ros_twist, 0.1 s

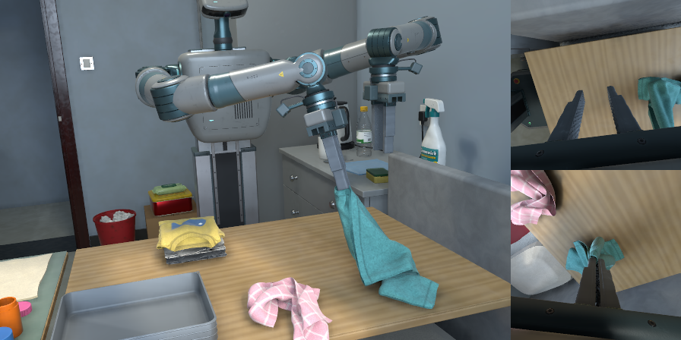R 736 143 202, 25 18 -95, -78 61 -9, 3. L 575 319 242, 0 0 -100, 100 5 0, 41. Base. Camera 1679 -246 478, -95 20 -23, 21 98 -5

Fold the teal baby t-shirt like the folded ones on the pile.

right_twist: {linear: {x: -0.063, y: -0.031, z: 0.156}, angular: {x: -0.14, y: 0.03, z: 0.29}}
right_gripper: {position: 0.006}
left_twist: {linear: {x: -0.047, y: 0.026, z: -0.001}, angular: {x: 0.00, y: 0.00, z: 0.00}}
left_gripper: {position: 0.041}
cmd_vel: {linear: {x: 0.000, y: 0.000}, angular: {z: 0.00}}
